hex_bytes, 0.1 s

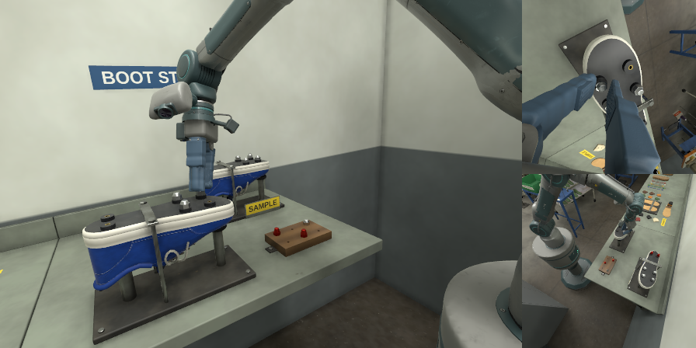R -144 154 538, -6 95 -32, -17 -32 -93, 21. Camera 353, -2 25 97, 100 7 0

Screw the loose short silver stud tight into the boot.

80E7FB8018078BE598C44
